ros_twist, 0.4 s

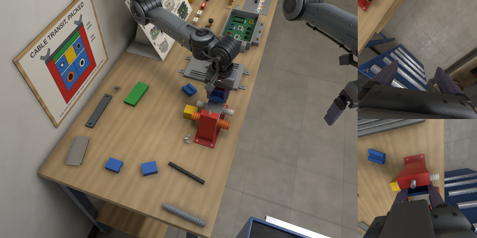R 339 -60 126, -1 0 -100, 58 82 0, 50. L 611 197 276, 0 0 -100, 0 100 0, 94. Base. Camera 926 -366 894, -56 15 -81, 27 96 0

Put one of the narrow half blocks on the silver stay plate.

right_twist: {linear: {x: -0.001, y: -0.004, z: -0.030}, angular: {x: 0.04, y: -0.03, z: -0.01}}
right_gripper: {position: 0.040}
left_twist: {linear: {x: 0.000, y: 0.000, z: 0.000}, angular: {x: 0.00, y: 0.00, z: 0.00}}
left_gripper: {position: 0.094}
cmd_vel: {linear: {x: 0.000, y: 0.000}, angular: {z: 0.000}}
